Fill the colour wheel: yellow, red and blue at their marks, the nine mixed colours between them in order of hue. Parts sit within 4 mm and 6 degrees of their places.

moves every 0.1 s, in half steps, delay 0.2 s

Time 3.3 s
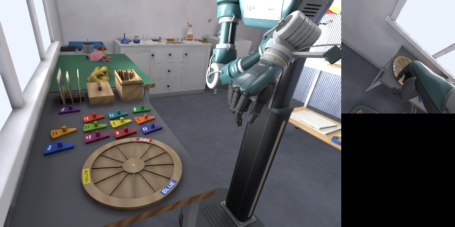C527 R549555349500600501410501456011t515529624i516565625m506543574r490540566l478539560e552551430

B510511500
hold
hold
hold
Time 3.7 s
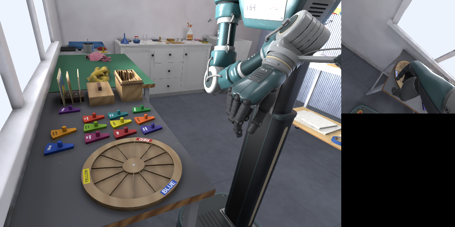C527 R546555340500600500410501456011t515528624i516565625m506543574r490540566l479539560e548551418

hold
hold
hold
hold
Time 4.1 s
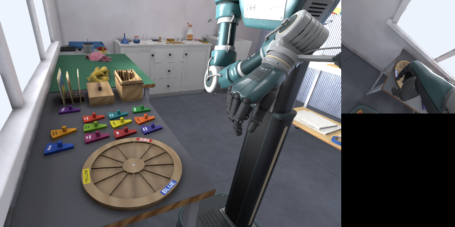C527 R546554341500600500410500456011t515528624i516565625m506543574r490540566l479539560e548551418

hold
hold
R496502505
R488504513
R471510529e475506531
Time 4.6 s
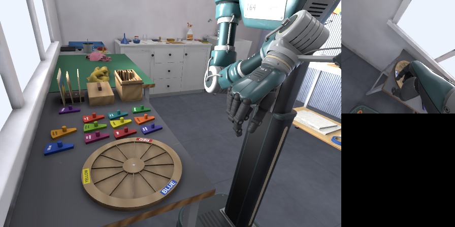C527 R546555340500600500410500456011t515528624i516565625m506543574r490540566l479539560e548551418

R456516542
R436524560
R421528573
R411532584e448500611
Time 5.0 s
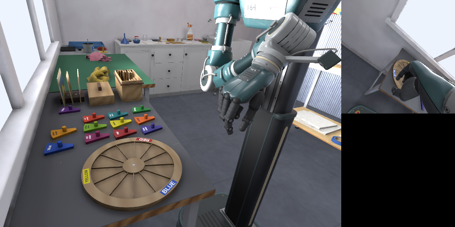C527 R541556345500600500410500456011t515528624i516565625m506543574r490540566l479539560e544552424

R409532587e446490617
R406534587e450480622
R406534587e457472622
R409534587e460462622
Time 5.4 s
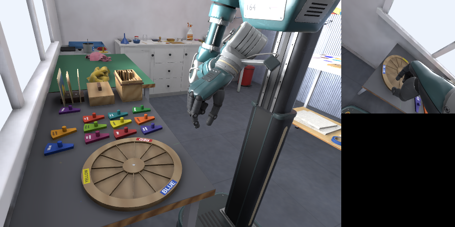C527 R524562361501600500410501456011t515528624i516565625m506543574r490540566l479539560e535552445

R409532587e462452619
R407532586e465440615
R407532586499502502500e468432608
R407532586e471428600
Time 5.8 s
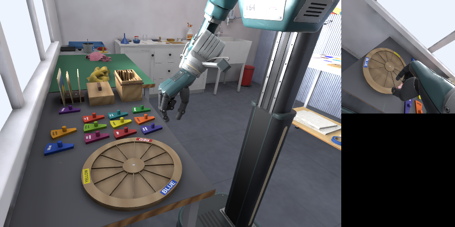C527 R505569379501600500410501456011t515528624i516565625m506543574r490540566l479539560e526545469

R409534587e475426591
R409534587e478424581
R407532586e479424569
R411530584
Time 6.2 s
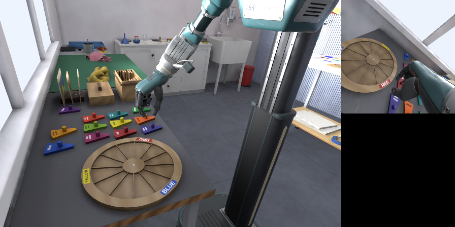C527 R485576396500600500410500456011t515528624i516565625m506543574r490540566l479539560e520531489

R417530578
R431536566
R445540551
R465540534
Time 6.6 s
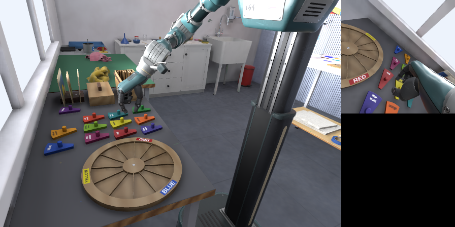C527 R467583413501600500410500456011t515528624i516565625m506543574r490540566l479539560e516518501

R480532520
R494520508
R500508500
hold
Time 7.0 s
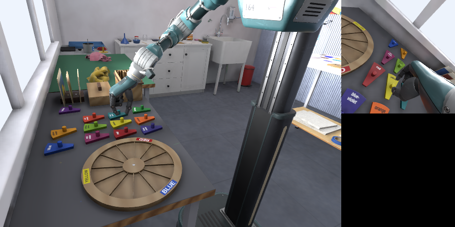C527 R458591421500600500410500456011t515528624i516565625m506543574r490540566l479539560e515515502

hold
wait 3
R506498499
hold
hold
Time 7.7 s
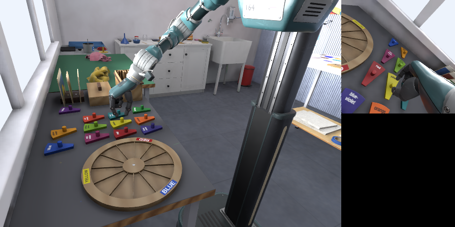C527 R458592421500600500410500457011t515528624i516565625m506543574r490540566l479539560e516516502

hold
R502506501
R502514504
R503526502
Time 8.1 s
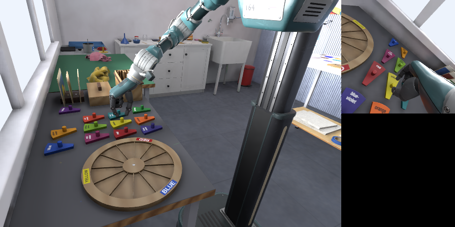C527 R458592421500600500410500457011t515528624i516565625m506543574r490540566l479539560e516516502

R503530500t500503500i500499500
R504526498t500505500i500497500
R503516500
Rt500504500i500497500
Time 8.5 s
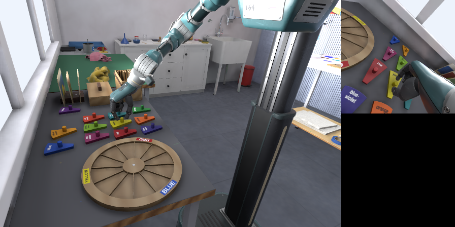C527 R458597422500600500410500457010t515530624i516565625m506543574r490540566l479539560e517518501

Rt500504500i500496500
Rt500504500
R504496498t500502500i500498500
R503486500t500504499i500497499r500500499l500500499
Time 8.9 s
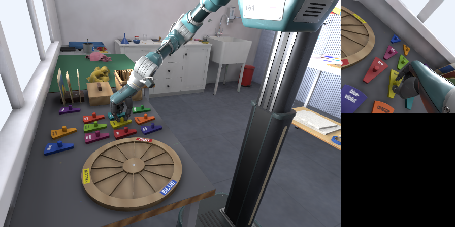C527 R458598422500600500410500457003t515534625i516561625m506543574r490540566l479539560e517519500

R502472497t501508497i501492497m500500497r500500497l500500497
R502454491
R504444481t500509497i501491497m500500497r500500497l501500497
R505444459502502501500i501492498m500500497r500500497l501501497e482498491
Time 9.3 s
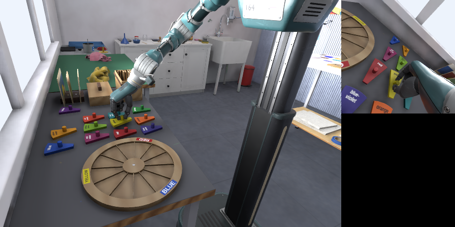C527 R458595422500600500410500457001t515536624i516560625m506543573r490540565l479539558e517518501

R509454434500504500500m500500497r500500497
R510472406500504500500t501509498m500500497r500500497l500500498
R513488385500504500500m500500497r500500497l500500498
R514498373500506500500
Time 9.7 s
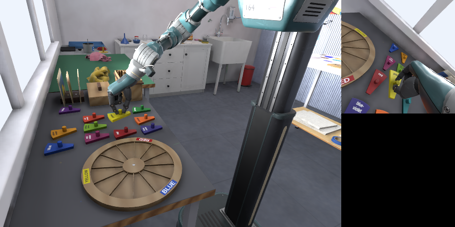C527 R459585412500600500409500458001t514536624i516560625m506544569r490540561l479540555e514518499

R516500367500506500500m500500497r500501497l500501498
R515498365500506500500e483560375
R515496365t502508497m500500497l500501498e482546373
R515498369502504501500e487534376
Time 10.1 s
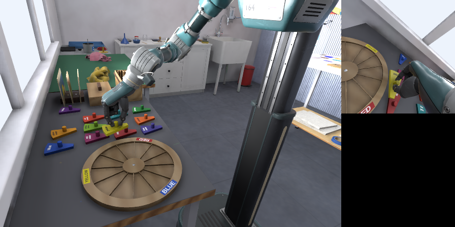C527 R461585387500600500408500462001t514536624i516560625m506544566r490540558l479540553e512534478

R513500378502506501500m500501498r500501499l500501499e493526381
R512502397e498516399
R511506418499504502500e501508421
R508516446r499502499
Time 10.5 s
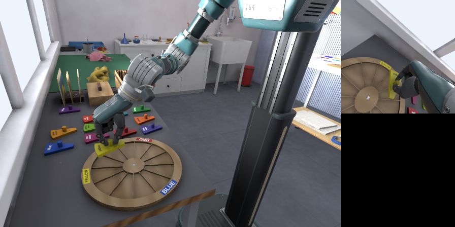C527 R464585361500600501406500465002t515536624i516560625m506544563r490541557l478541551e509542453

R505526469
R504532488
R502530497
R504518498
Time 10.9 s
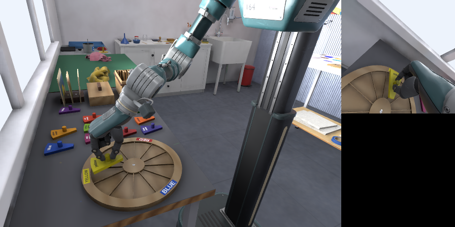C527 R465588351500600500406500466002t515536624i516560625m507545563r490543556l478542551e510543441

hold
hold
hold
hold
R499502502498506503500
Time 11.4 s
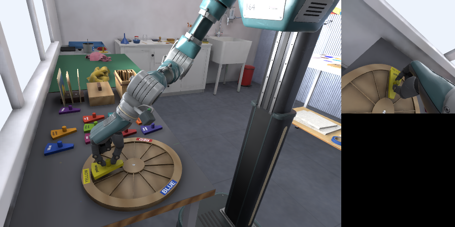C527 R465592351500600500406500466002t515536624i516560625m507545563r490543556l478542551e511544440

R496506502495510504500
R499516502
R500522500499504502500
R503522500
R502514497
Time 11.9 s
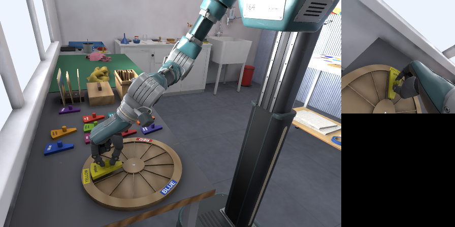C527 R464593351498600498405498470002t515536624i516560625m507545563r490543556l478542551e512545440

R503508500
hold
R503500500
hold
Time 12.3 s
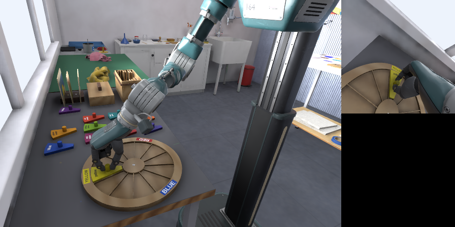C527 R464597351498600498404497471002t515536624i516560625m507545563r490543556l478542551e513545439

hold
Rt501504499i501496499
Rt500501500i500499500
Rt500499500i500501500
Rt500498500i500502500
Rt500498500i499502500
Rt500497500i499503500
Rt500495500
Ri500502500
R503498500t500495500
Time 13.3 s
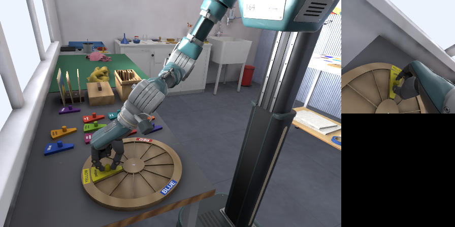C527 R464597351498600498404497471006t515533624i515564626m507545563r490543556l478542551e513545439

hold
Rm500500501r500499501l500500501
R500498500m500499505r500498504l500498504
R498492499m500499504l500499503
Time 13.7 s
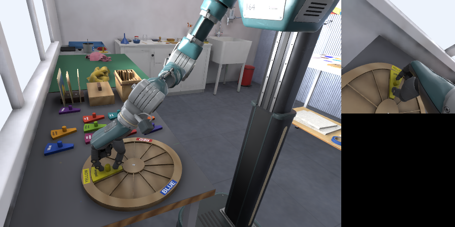C527 R464597351498600498404497471012t515528624i515565626m506545563r490543556l478542551e513545439

R498484499m500499507r500499506l501498505
R500468503500498500500l501500503
R504452511500494500500m500501504l500500503
R504448528497486500500m500500502r500500502l500500502e477488548
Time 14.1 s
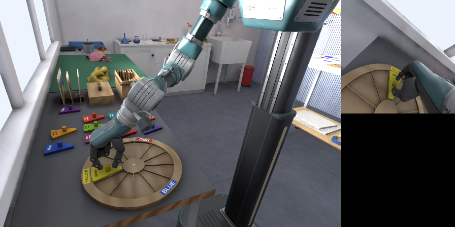C527 R464595351498600498404497471012t515528624i515565626m507543569r490541561l478540555e513545439

R503460550494476498500m500500502r500500502
R499478576492462494500m500500502r500500502
R498490598490452493500m500500502r500500502l501500501
R497498615490444490500
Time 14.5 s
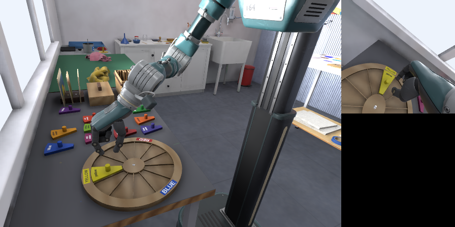C527 R464586358499600495409497460012t515528624i515565626m507543572r490541564l478540558e509543448

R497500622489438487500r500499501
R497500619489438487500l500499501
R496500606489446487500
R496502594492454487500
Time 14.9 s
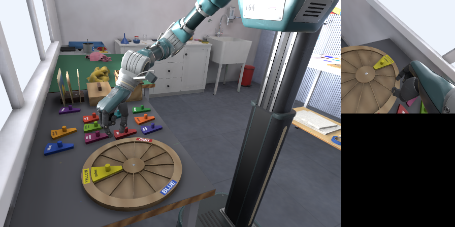C527 R463585381509599490431499427012t515528624i515565626m507543574r490540566l479540559e504530477

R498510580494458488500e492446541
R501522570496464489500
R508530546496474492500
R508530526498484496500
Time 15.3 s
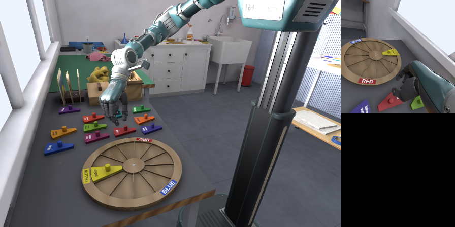C527 R463587399520597490458500409012t515528624i515565626m507543574r490540566l478539560e499512492

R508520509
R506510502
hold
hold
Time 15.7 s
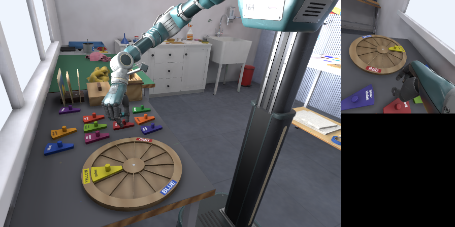C527 R464592405524597491467500406012t515528624i515565626m507543574r490540566l478539560e501513493

hold
R502492504500496503500
R501488513502492507500
R497490528505484516500
R495494541508476523500
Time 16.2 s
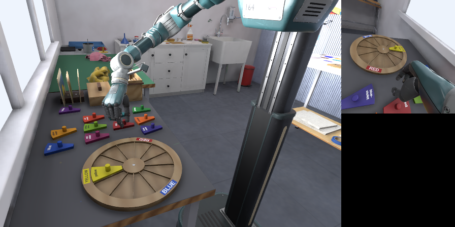C527 R464591405523597492468499405012t515528624i515565626m507543574r490540566l478539560e501513493

R494498548507472528500
R493498547505472526500
R497504535503478522500
R499508522502486514500
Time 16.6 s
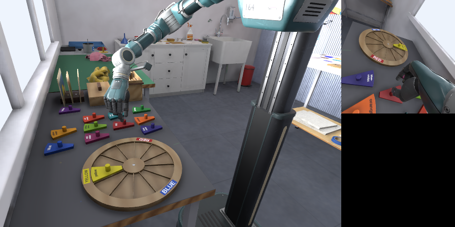C527 R462590414508600498484500401012t515528624i515565626m507543574r490540566l478539560e502508497

R501508508
hold
hold
R504500498
